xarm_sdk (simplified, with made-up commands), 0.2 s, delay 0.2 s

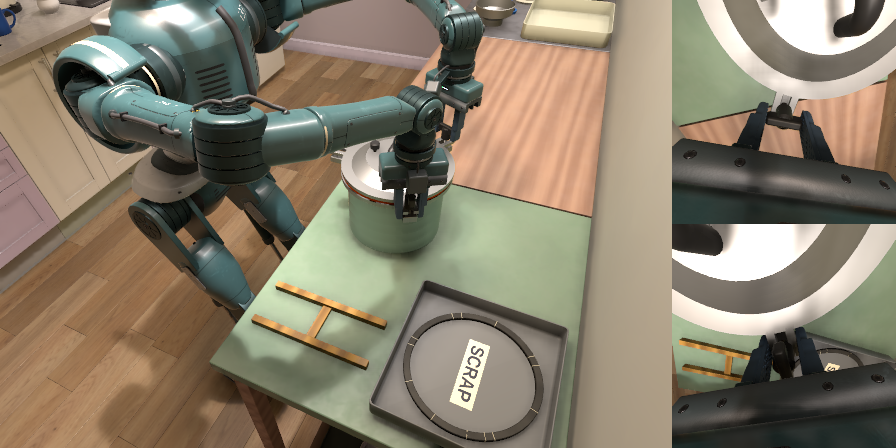R 503 -40 920, 1 -1 -100, 87 50 0, 29. L 503 195 953, 0 0 -100, -90 44 1, 38. Base. Camera 671 -633 1486, -34 63 -70, 90 44 -5
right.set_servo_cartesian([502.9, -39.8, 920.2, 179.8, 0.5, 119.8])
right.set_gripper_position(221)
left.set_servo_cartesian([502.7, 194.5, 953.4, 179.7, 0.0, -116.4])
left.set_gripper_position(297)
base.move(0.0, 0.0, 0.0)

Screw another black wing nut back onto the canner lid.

right.set_servo_cartesian([503.2, -39.7, 920.1, 179.9, 0.4, 119.9])
right.set_gripper_position(0)
left.set_servo_cartesian([502.2, 195.4, 952.4, 179.7, 0.1, -134.4])
left.set_gripper_position(397)
base.move(0.0, -0.1, 0.0)
